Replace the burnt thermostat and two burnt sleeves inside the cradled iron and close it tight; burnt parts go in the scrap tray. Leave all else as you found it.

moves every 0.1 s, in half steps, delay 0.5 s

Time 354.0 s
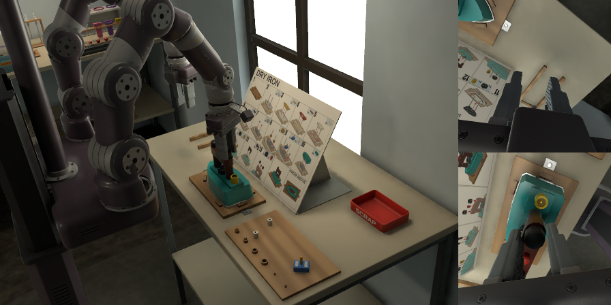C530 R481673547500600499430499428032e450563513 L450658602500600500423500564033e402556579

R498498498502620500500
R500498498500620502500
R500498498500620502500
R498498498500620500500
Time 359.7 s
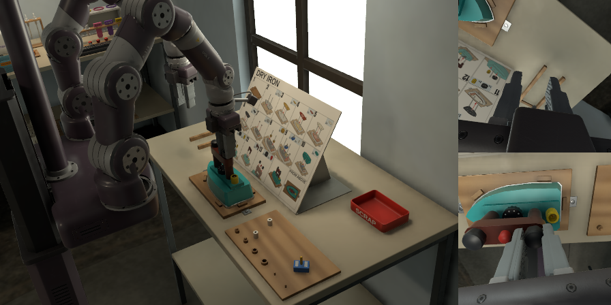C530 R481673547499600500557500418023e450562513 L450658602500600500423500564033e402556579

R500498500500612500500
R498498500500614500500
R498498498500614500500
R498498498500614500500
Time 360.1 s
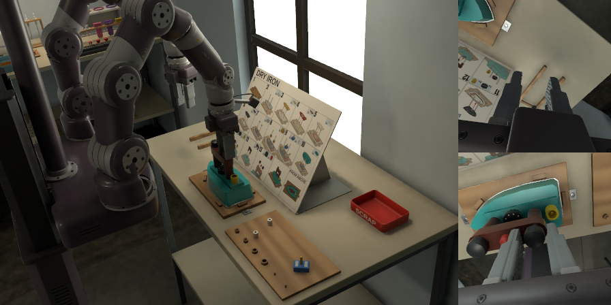C530 R481673547499600500524500403032e450562513 L450658602500600500423500564033e402556579

R500498498500612500500
R500498498500612500500
R498498498500614500500
R498498500500614502500
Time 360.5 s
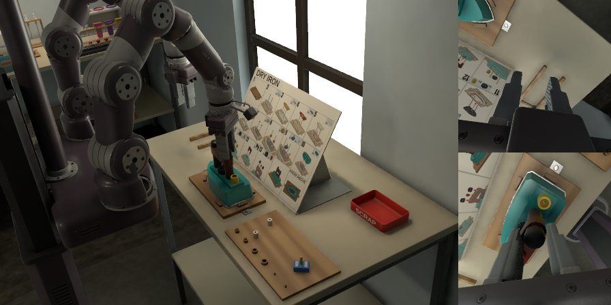C530 R481673547500600500444500417032e450562513 L450658602500600500423500564033e402556579

R498500498500612502500
R500500498500612500500
R498498498500614500500
R498498500500614500500
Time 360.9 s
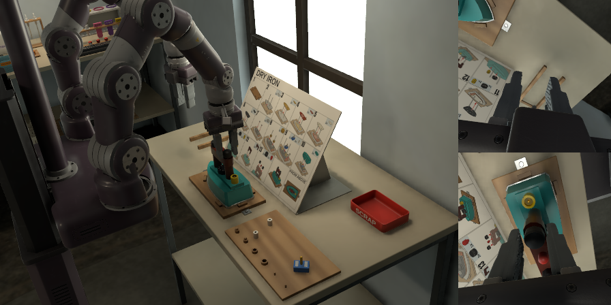C530 R481673547500600500401500487032e450562513 L450658602500600500423500564033e402556579

R498498498500612500500
R498498498500612500500
R500498498502606500500
R500498500502566500500
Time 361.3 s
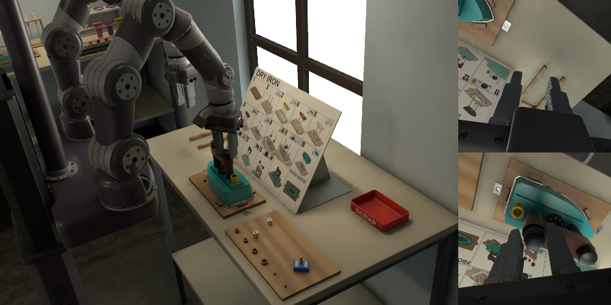C530 R481673547500600499425500566032e450563513 L450658602500600500423500564033e402556579

R498498498500524500500
hold
hold
R500500498500498500468
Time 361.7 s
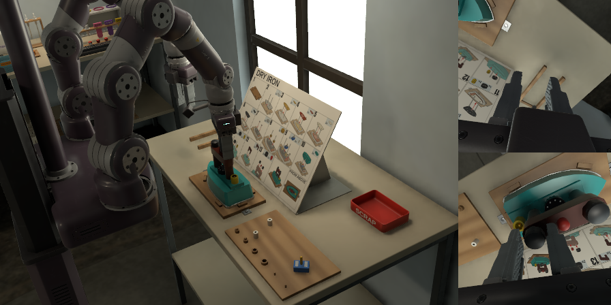C530 R481673547500600499498501600032e450563513 L450658602500600500423500564033e402556579

hold
hold
R498498498
R498498498500494500500
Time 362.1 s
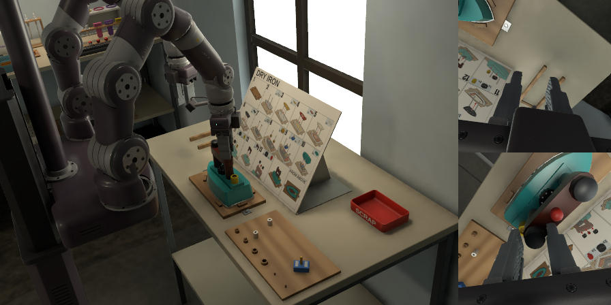C530 R481673547500600499518501598032e450563513 L450658602500600500423500564033e402556579

R498498498500456500500
R498498498500416500500
R498498498500398500500
R498498498500394500500
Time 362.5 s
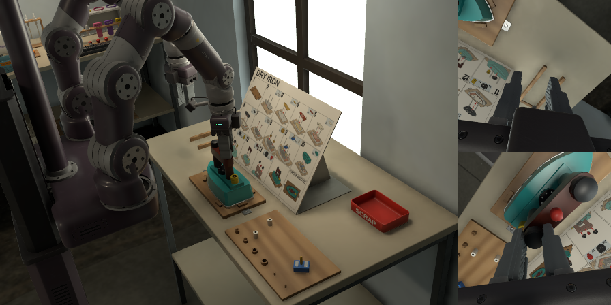C530 R481673547500600499518501598023e450563513 L450658602500600500423500564033e402556579

R498498498500392500500
R498498500500394500500
R498498500500394500500
R498498500500394500500
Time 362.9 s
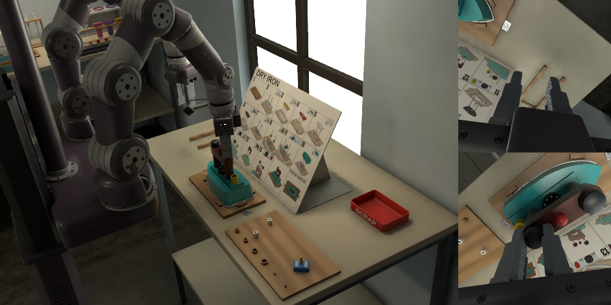C530 R481673547500600500477500597023e450563513 L450658602500600500423500564033e402556579

R498498500500394500500
R498498500500394500500
R498498500500394500500
R498498500500394500500
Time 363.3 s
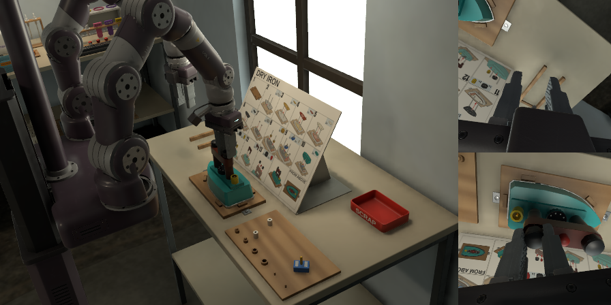C530 R481673547499600499414500551023e450563513 L450658602500600500423500564033e402556579

R498498498500394500500
R498498498500392500500
R498496498500394500500
R498494498500402500500
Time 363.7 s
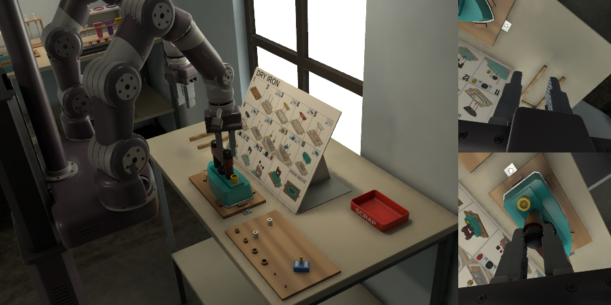C530 R481673547500600499403500474023e450563513 L450658602500600500423500564033e402556579

R498494500500438500500
R498496500500476500500
hold
hold
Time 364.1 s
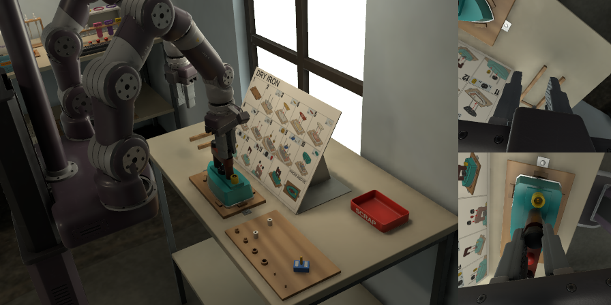C530 R481673547500600500451500413023e450563513 L450658602500600500423500564033e402556579

hold
R498496498
R500486498 L501498494
R501476494500504500500 L504498485
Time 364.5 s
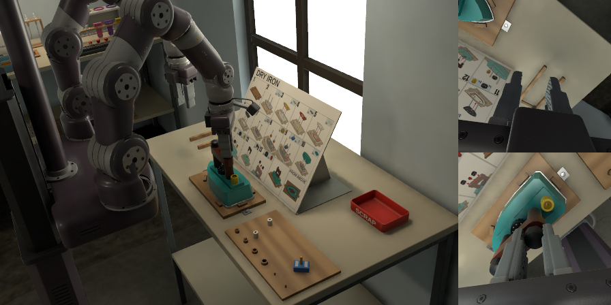C530 R481672547499600499487499401023e450562513 L450658602500600500423500564033e402556579

R509476481500514500500 L511498474
R521484465500524500500 L517496463
R535502449500536500500 L524496452
R544520435500544498500 L529498444
R547534429498550498500 L532500441
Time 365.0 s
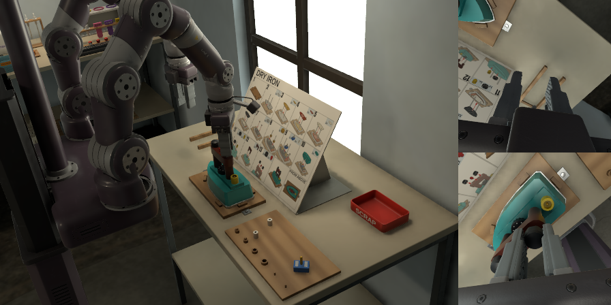C530 R481669546500600500485499401023e449561511 L450658601500600500423500564033e402556579

R549542429498552498500 L532498441
R551548428500552498500 L530500439
R549552429500552498500 L530500439
R548554427498552498500 L530502439
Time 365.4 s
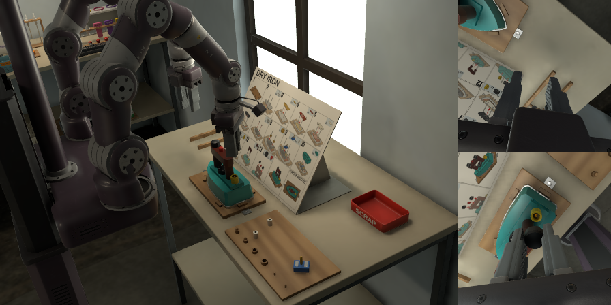C530 R488670536499600500461500408023e452561507 L455658592500600500423500564033e404556576

R548556427498552498500 L528504440
R549558429498550498500e567538477 L529506444e513508490
R545560433498548498500e539522489 L525508448e526510482
R538560442500542498500e557546476 L520510457e517506490
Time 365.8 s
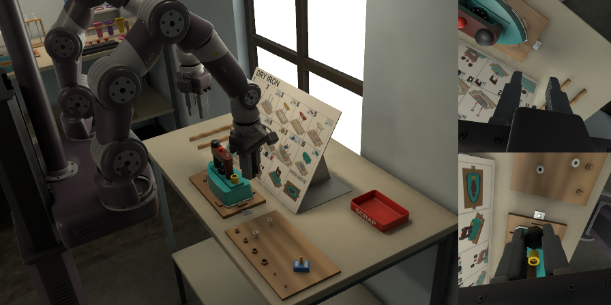C530 R499680521499600501429500429023e462566503 L463658579500600501423499564033e409558573

R532558453500534498500 L514512468e518510487
R520546469498522498500 L508510483e513508494
R508530485498510498500 L503508494e510504497
L498504498e504502499
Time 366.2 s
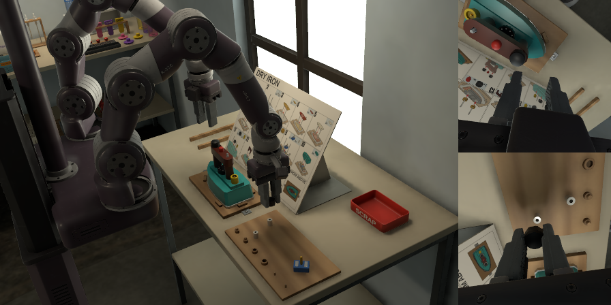C530 R509693506499600500408499460023e475574498 L469660567500600501423499564033e414560568

R496502501 Le502500500
hold
hold
hold
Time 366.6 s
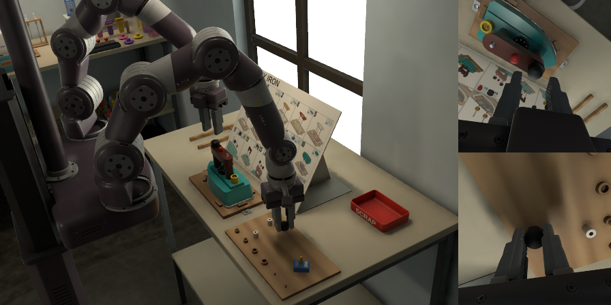C530 R514703499499600500403499476023e484582495 L472662562500600501423499564033e417561567

hold
R498498502 L498500502
L496498503
L496498503
hold
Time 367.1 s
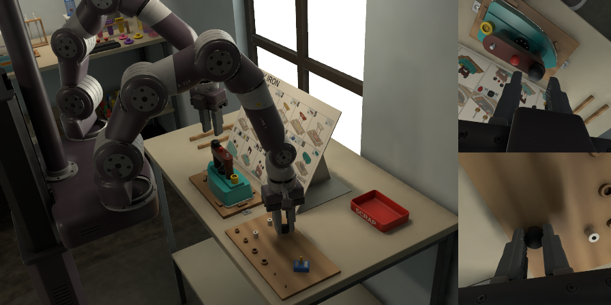C530 R514703499500600500403499476023e484582495 L472662562500600500423500564033e417561567

hold
R498506500 L498510502
R498514500500502500500 L499524506
R498516500 L499536506
R498510500 L499544506
R498504500 L499538504500502500500
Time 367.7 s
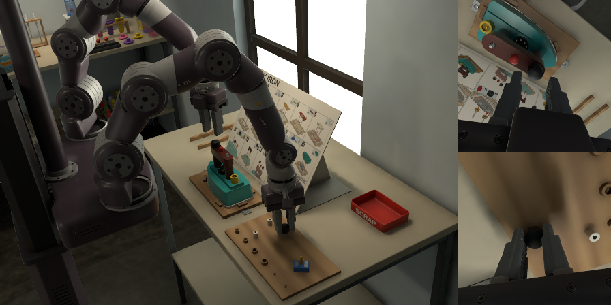C530 R514703499500600500403499476023e484583495 L471662562500600500423500564033e417561567

L498524500
L496512501
hold
hold
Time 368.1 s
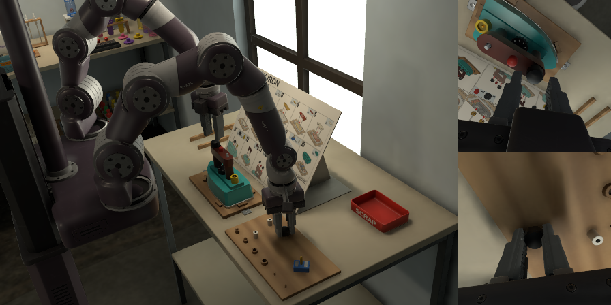C530 R514706499499600500403499477023e486585495 L472668563500600500423500564033e421564567

L498498500
R498500500500500500521 L498498500500500500467
hold
hold
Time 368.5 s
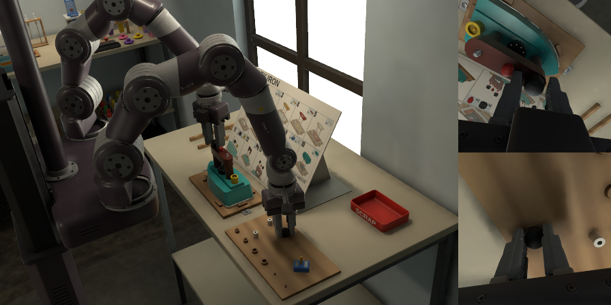C530 R514706499499600500403499477023e486585495 L472674564499600500423499564033e423566567

hold
hold
hold
R498496500 L498498500500496500500
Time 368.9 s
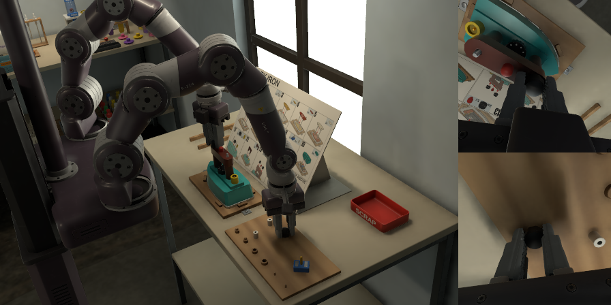C530 R514706499499600500403499477023e486585495 L472673564500600500423499564023e423566567

R498490500 L498498500500484500500
R498484500 L498498500500466500500
R496476501 L498498500500432498500
R496472501 L498498500500402498500
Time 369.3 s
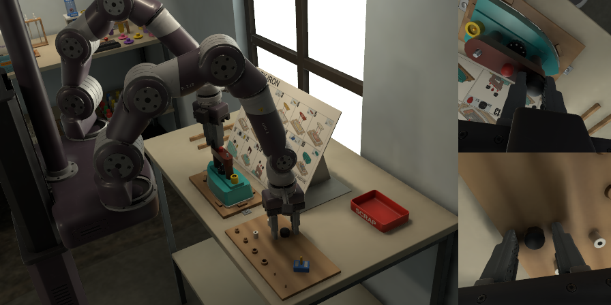C530 R514707499499600500403499477044e486585495 L472673564499600500423499564023e423566567

R492468503500496500500 L498498500500390498500
R488462504500494500500 L498498500498388498500
R483452506500492500500 L498498500498390498500
R477442507500490500500 L498498500500390498500
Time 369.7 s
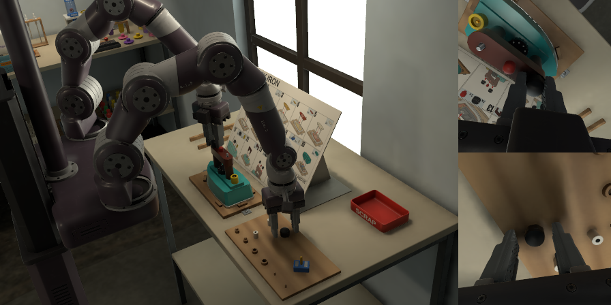C530 R514704499500600500403499477044e484583495 L472673564499600500409499541023e423566567

R473436510500488500500 L498498500500388500500
R473434510500488500500 L498498500500388498500
R473432508500486502500 L498498500500390498500
R473434508500486502500 L498498500500390498500
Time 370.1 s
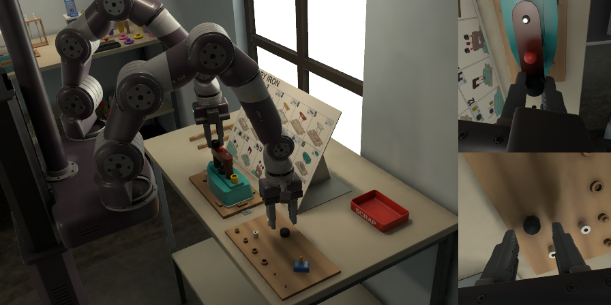C530 R512696500500600500404500474044e479577495 L472673564499600500408500462023e423566567

R473436510500486500500 L498498500500388498500
R473440508500488500500 L498498498500388498500
R479448507500490502500 L498498498500390498500
R482458504500492502500 L498498498498390498500
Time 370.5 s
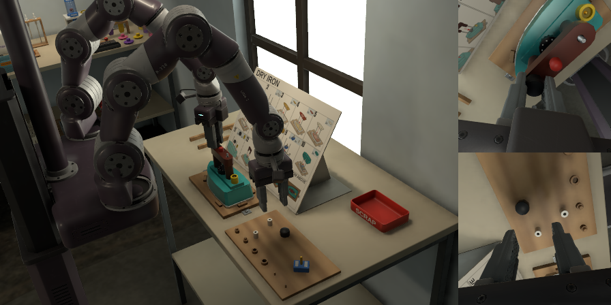C530 R507682502500600500406500465044e468566494 L472673564499600500466500406023e424566567

R488472504500494502500 L498498498498390498500
R492484501 L498498498498388498500
R494492501500498500500 L498498498498388498500
R496496501 L498498498500388498500
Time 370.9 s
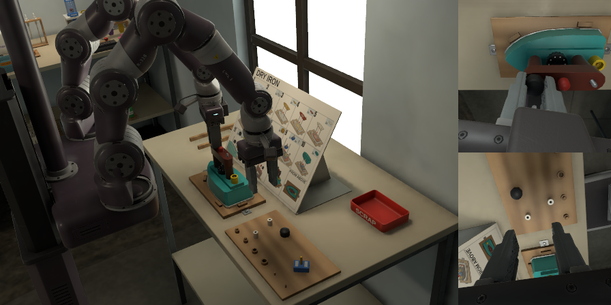C530 R502669504500600500410500456044e457559493 L472673564499600501547501412023e424566567

L498498498500388498500
L498498498500390498500
L500498498500390498500
L500498498500388498500
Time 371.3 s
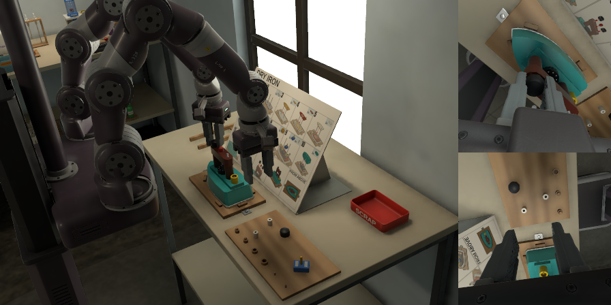C530 R500665504500600500411500454044e453557493 L472673564499600500597501475023e424566567

L500498498500388498500
L500498498500396498500
L500498498500434498500
hold
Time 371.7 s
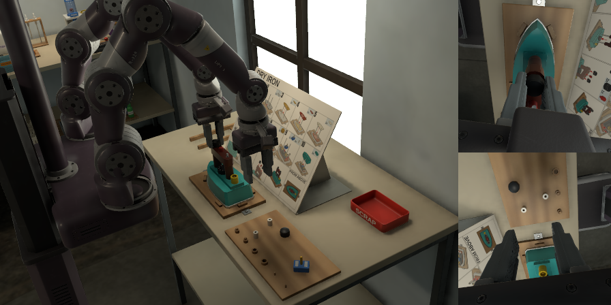C530 R500665504500600500412500453044e453557493 L472673564499600500584501554023e424566567

hold
hold
hold
R498498498
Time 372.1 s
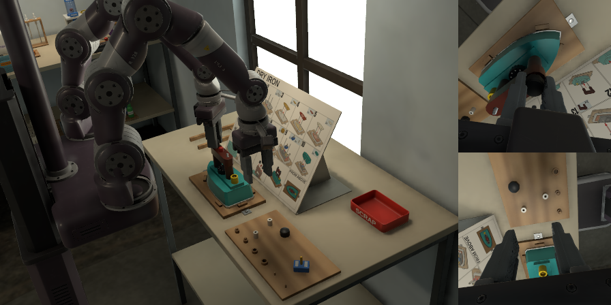C530 R500665504500600500412500453044e453558493 L472673564499600500530501595023e424566567

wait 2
R498498498 L500498498502514498510
L500498498502534498500
L498498500500570500500
L498498500500602500500
L498498500500616500500
L496498501500620500500
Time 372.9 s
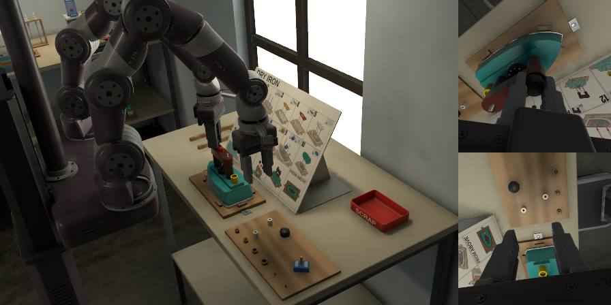C530 R500665504500600500412500453044e453558493 L472673564499600500529501596024e423566567

L498498500500620500500
L498498500500620500500
L498498500500620500500
L498498500500620500500
